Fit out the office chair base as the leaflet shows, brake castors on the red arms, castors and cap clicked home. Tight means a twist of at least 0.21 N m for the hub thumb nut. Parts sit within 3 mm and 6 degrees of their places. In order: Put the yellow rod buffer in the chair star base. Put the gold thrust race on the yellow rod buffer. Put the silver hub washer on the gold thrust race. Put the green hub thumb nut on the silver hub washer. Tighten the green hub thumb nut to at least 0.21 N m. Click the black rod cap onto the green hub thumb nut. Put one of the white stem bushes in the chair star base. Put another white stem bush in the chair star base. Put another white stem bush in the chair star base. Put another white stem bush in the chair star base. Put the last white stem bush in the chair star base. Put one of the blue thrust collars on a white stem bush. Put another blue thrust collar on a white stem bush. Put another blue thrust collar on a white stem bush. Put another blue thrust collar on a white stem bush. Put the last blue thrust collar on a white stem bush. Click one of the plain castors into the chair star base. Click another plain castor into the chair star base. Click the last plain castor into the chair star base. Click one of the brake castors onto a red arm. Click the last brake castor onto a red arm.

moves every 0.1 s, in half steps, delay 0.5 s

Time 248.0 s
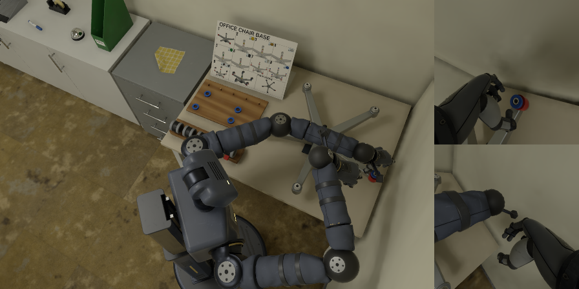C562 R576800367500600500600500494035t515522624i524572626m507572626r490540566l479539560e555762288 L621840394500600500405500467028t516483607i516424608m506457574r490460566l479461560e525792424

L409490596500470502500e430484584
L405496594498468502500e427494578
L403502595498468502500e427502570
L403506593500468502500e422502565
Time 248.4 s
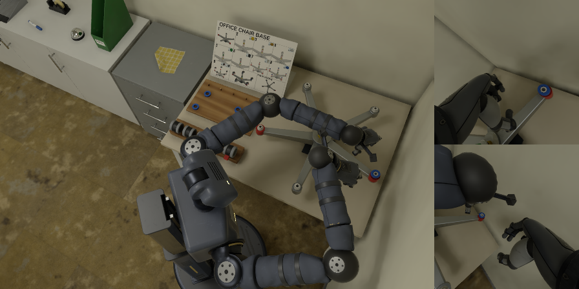C562 R576800367500600500600500494035t515522624i524572626m507572626r490540566l479539560e555762288 L606829413501600500415501447028t516483607i516424608m506457574r490460566l479461560e515785442

L402510591500470502500e419506559
L402512589500470502500e416508554
L400514587500468502500e413512548
L397516583500468502500e410514543
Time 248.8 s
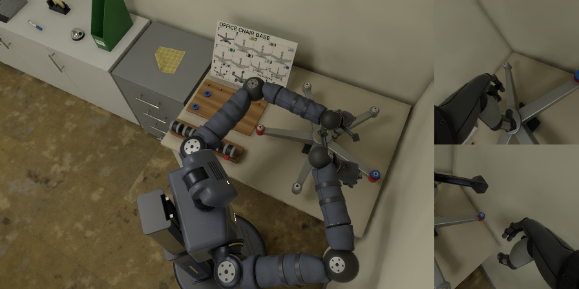C562 R576800367500600500600500494035t515522624i524572626m507572626r490540566l479539560e555762288 L584827436501600500432500427028t516483607i516424608m506457574r490460566l479461560e500783459

L397520582500470502500e407516537
L397520582500470502500e404520531
L396522580500470502500e407520523
L396524576500468502500e406520517
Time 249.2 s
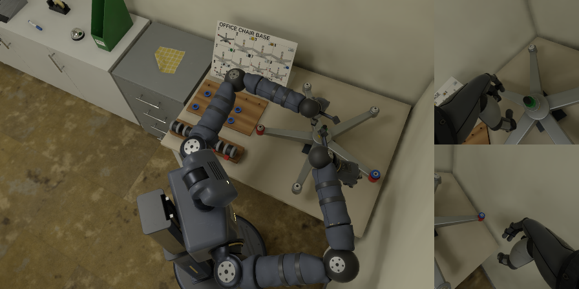C562 R576800367500600500600500494035t515522624i524572626m507572626r490540566l479539560e555762288 L566829452501600500447500415028t516483607i516424608m506457574r490460566l479461560e482784471

L397524573500468500500e401522512
L395526574500470500500e401520504
L393528572500470502500
L392528568500470502500
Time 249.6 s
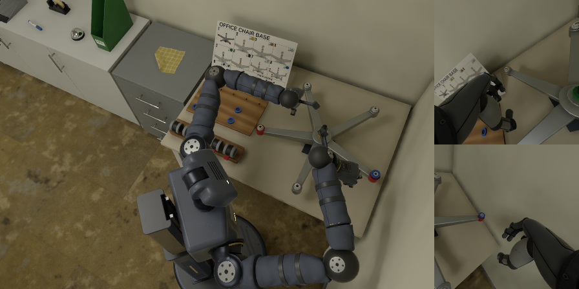C562 R576800367500600500600500494035t515522624i524572626m507572626r490540566l479539560e555762288 L544834469500600500468500405028t516483607i516424608m506457574r490460566l479461560e462788478

L392530568500470502500
L392532566500470500500
L392534564500468500500
L391536560500468500500
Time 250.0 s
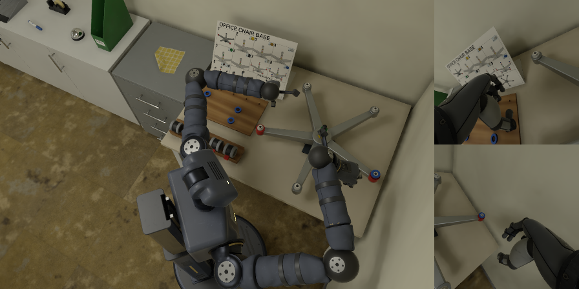C562 R576800367500600500600500494035t515522624i524572626m507572626r490540566l479539560e555762288 L522839485501600500490500401028t516483607i516424608m506457574r490460566l479461560e440793480

L391536560500470502500
L389538559500470502500
L388540557502468500500e437512465
L390542552502468500500e443512466
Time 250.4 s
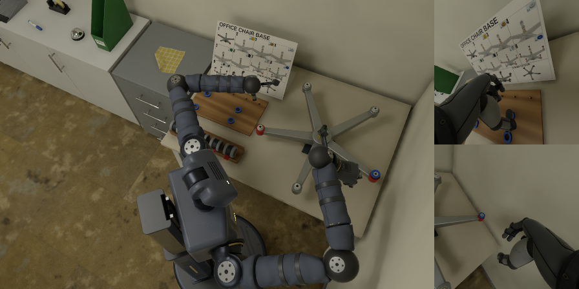C562 R576800367500600500600500494035t515522624i524572626m507572626r490540566l479539560e555762288 L499846500500600500513500401028t516483607i516424608m506457574r490460566l479461560e421797476

L389546550500470500500e454512468
L390550546500470502500
L403554540500472500500
L420554531500476500500
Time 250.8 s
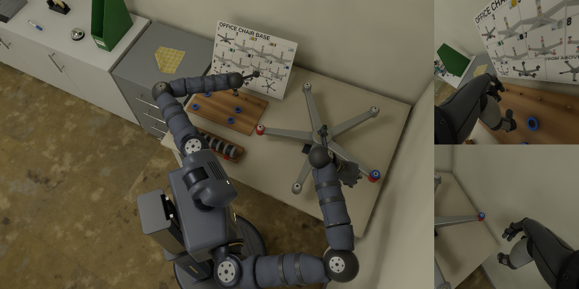C562 R576800367500600500600500494035t515522624i524572626m507572626r490540566l479539560e555762288 L475854512500600500535500406028t516483607i516424608m506457574r490460566l479461560e405799469

L445542520500482500500
L468530512502488502500
L487516504
hold
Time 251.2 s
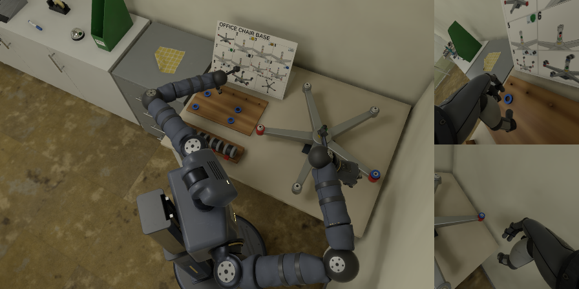C562 R576800367500600500600500494035t515522624i524572626m507572626r490540566l479539560e555762288 L453865522500600500554499416028t516483607i516424608m506457574r490460566l479461560e397801463

hold
hold
hold
hold
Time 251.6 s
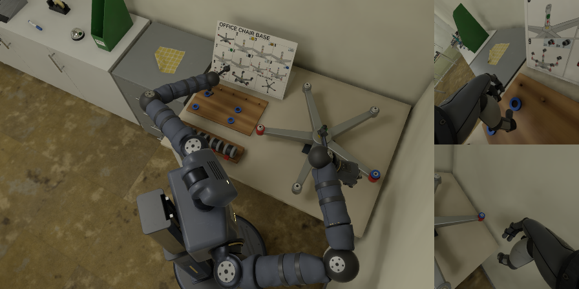C562 R576800367500600500600500494035t515522624i524572626m507572626r490540566l479539560e555762288 L445872526500600500562500422028t516483607i516424608m506457574r490460566l479461560e396801462

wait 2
L500510498t500499500
L500524498
L500540498
L500550500e512510508
L500542500e512510508
L500528500e509502506
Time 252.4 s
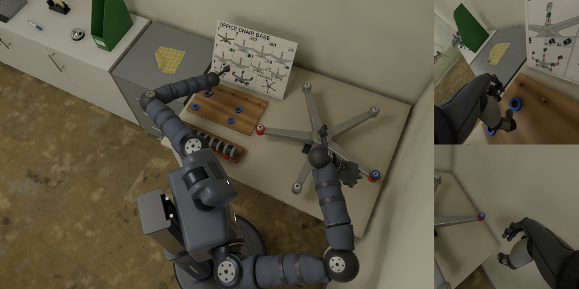C562 R576800367500600500600500494035t515522624i524572626m507572626r490540566l479539560e555762288 L445872526500600500562500422028t516483607i516424608m506457574r490460566l479461560e396801462

hold
hold
L500502498
hold
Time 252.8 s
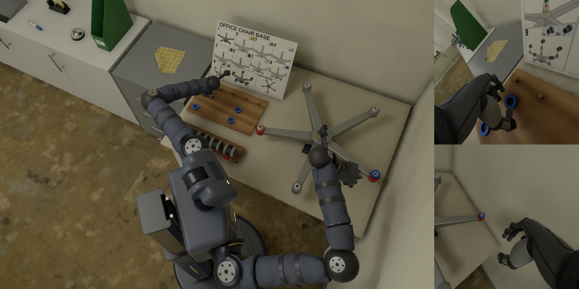C562 R576800367500600500600500494035t515522624i524572626m507572626r490540566l479539560e555762288 L444881525500600500562500422027t516482607i516424608m506457574r490460566l479461560e398802464

Lt501496500i501504500
Lt502488500i502512500
hold
Li500507501
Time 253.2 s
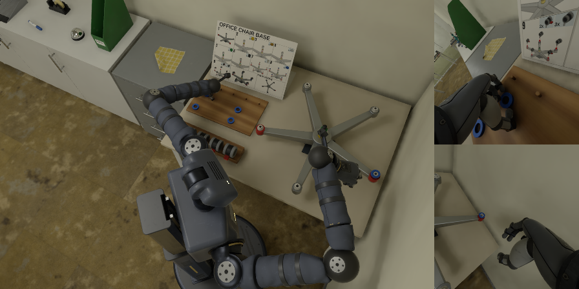C562 R576800367500600500600500494035t515522624i524572626m507572626r490540566l479539560e555761288 L445883525500600501562501422027t516482607i516424607m506457574r490460566l479461560e399802464

Lt500503499i500501499
Lt500499498i501505497m500500497r500500498l500500498
Lt500494496i502509495r500500497l501500497
Li501508497m500500497
Lt501490497i501510497m500500497r500500497l501499497
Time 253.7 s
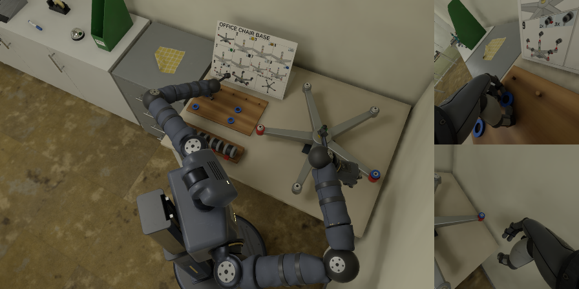C562 R576800367500600500600500494035t515522624i524572626m507572626r490540566l479539560e555761288 L445883525500600501562501422017t517476608i517430608m506457574r490460566l479461560e399802464

L500490500m500500497r500500497
L504480499m500500497l501500498
L516468497500506500500m500500497r500500497l500500498
L535460492500516500500
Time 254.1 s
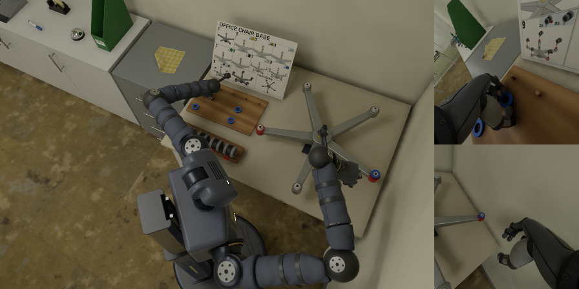C562 R576800367500600500600500494035t515522624i524572626m507572626r490540566l479539560e555762288 L445884525500600500562500422017t517476606i518432606m506457571r490460563l479461557e399802464

L566454482500524500500i502511496m500500497r500499497l500500498
L592452471500530500500
L609456462500536500500m500500497l500499498e530500521
L612462456500538500500m500499498r499499498e537502524
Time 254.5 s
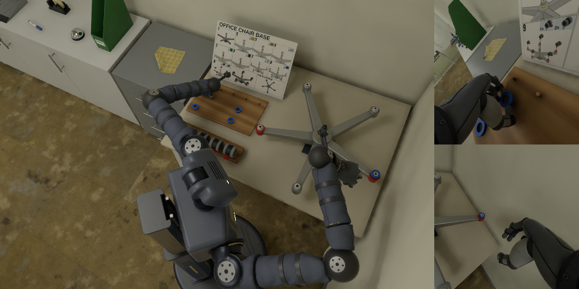C562 R576800367500600500600500494035t515522624i524572626m507572626r490540566l479539560e555761288 L446880525500600500561500421016t517476606i517432607m506456568r490460560l479461555e398801464

L611464450500538500500
L608466444498538500500
L604470437498536500500m500499499r500498499l500499499
L603470431500536498500
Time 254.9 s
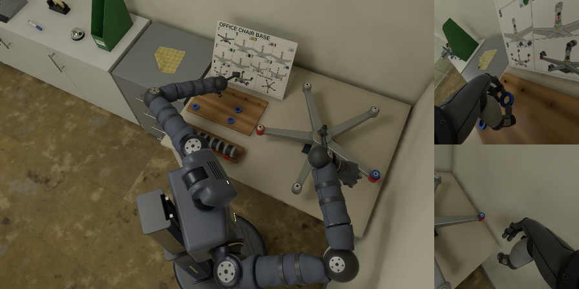C562 R576800367500600500600500494035t515522624i524572626m507572626r490540566l479539560e555762288 L463870519500600500542500409016t517476606i517432607m506456565r490459558l479460553e402800466

L601472427500538498500
L598472423500538500500
L593474416500538500500
L590474411498538498500
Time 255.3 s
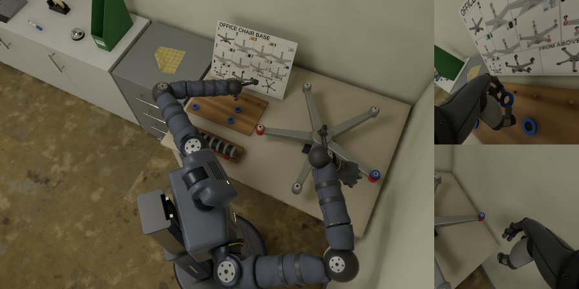C562 R576800367500600500600500494035t515522624i524572626m507572626r490540566l479539560e555762288 L486863507499600500516500401017t517476606i517432607m506455563r490458556l478459551e412799472

L585476408498536500500
L580476404500536500500
Re500500498 L573478399500538500500e577482511
L569480396500538498500
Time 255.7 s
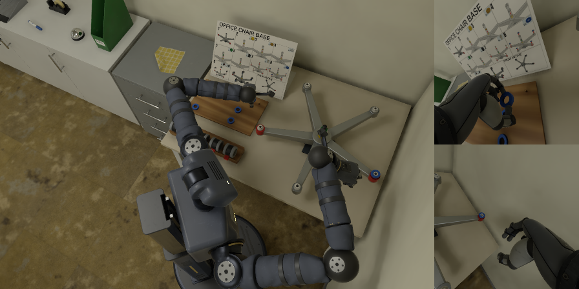C562 R576800367500600500600500494035t515522624i524572626m507572626r490540566l479539560e555762288 L507857491500600501488501401017t517476606i517432607m506455562r490457556l478458551e425797477

L564480393500538498500
L559482388498538500500
L552482385498538500500e588478490
L548484384500536500500
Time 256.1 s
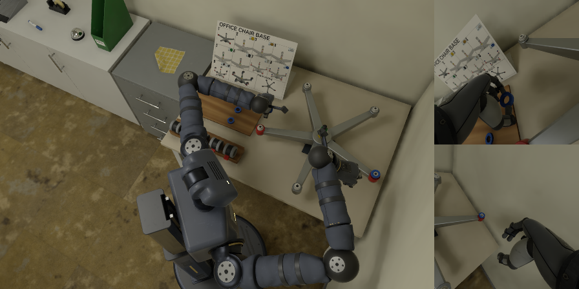C562 R576800367500600500600500494035t515522624i524572626m507572626r490540566l479539560e555762288 L524852470499600500462500408017t517476606i517432607m506455562r490457556l478458551e441795480

L542486381500536498500
L535488378498538500500
L529492377498538500500e588482468
L524492376500538500500e590478459
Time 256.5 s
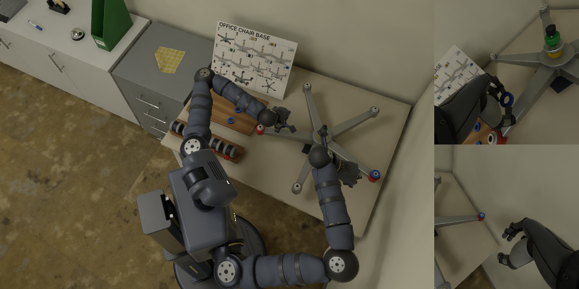C562 R576800367500600500600500494035t515522624i524572626m507572626r490540566l479539560e555762288 L537848446500600500438500422017t517476606i517432607m506455562r490457556l478458551e460791479

L516496373500538500500e589488454
L510500374498536500500e586492446
L504508387498532500500
L499514407498528498500
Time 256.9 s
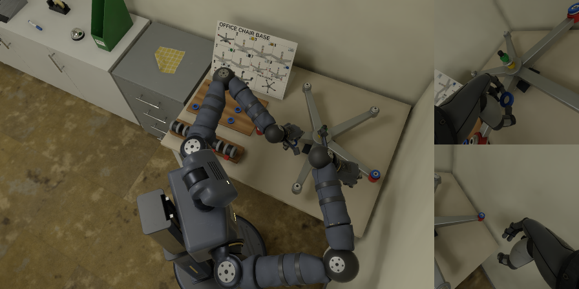C562 R576800367500600500600500494035t515522624i524572626m507572626r490540566l479539560e555762288 L545846421500600500419500442017t517475606i517432607m506455562r490457556l478458551e479787473

L497516436498520498500
L497514462500514500500
L499508484
hold
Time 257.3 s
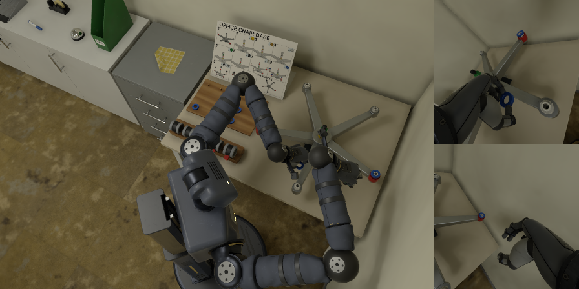C562 R576800367500600500600500494035t515522624i524572626m507572626r490540566l479539560e555762288 L547846395499600501406500465017t517475606i517432607m506455562r490457556l478458551e498785462

L500500502498500498500
hold
hold
hold
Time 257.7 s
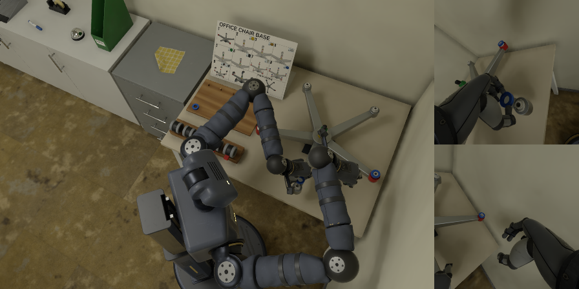C562 R576800367500600500600500494035t515522624i524572626m507572626r490540566l479539560e555762288 L546849385500600500403500475017t517475606i517432607m506455562r490457556l478458551e504787457

hold
L495504493
L490510488
L487516484
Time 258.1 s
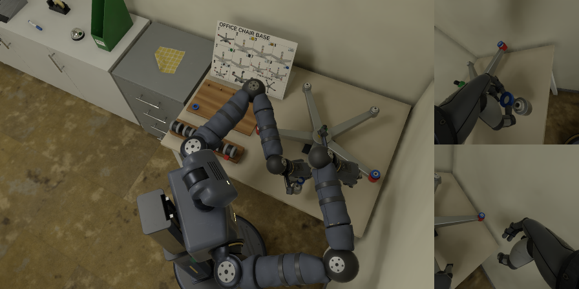C562 R576800367500600500600500494035t515522624i524572626m507572626r490540566l479539560e555762288 L546849385500600499403500475017t517475606i517432607m506455562r490457556l478458551e504787457

L487520482
L492520487
L495518495
L498516500
L500510500t500492498e503498495
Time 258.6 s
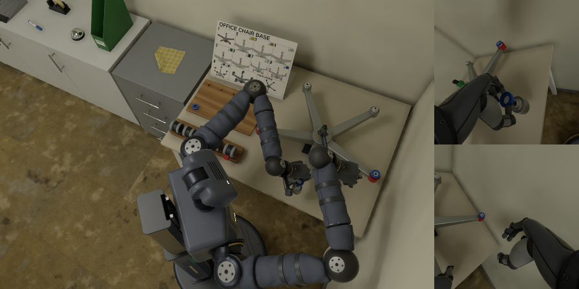C562 R576800367500600500600500494035t515522624i524572626m507572626r490540566l479539560e555762288 L545851383500600499403500475017t517475606i517432607m506455562r490457556l478458551e505788456

L500506500e503498493
hold
hold
hold
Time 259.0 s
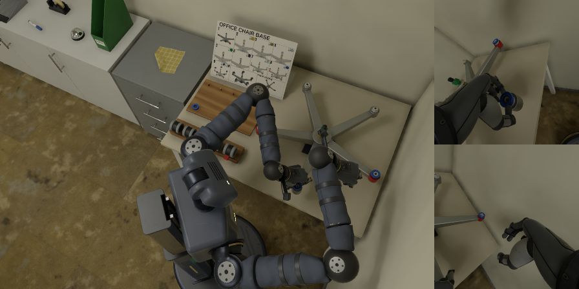C562 R576800367500600500600500494035t515522624i524572626m507572626r490540566l479539560e555762288 L543855381500600499403500475017t517475606i517432607m506455562r490457556l478458551e507791454

hold
L500500500
Lt500496499i501506498
Lt501500500i500501500
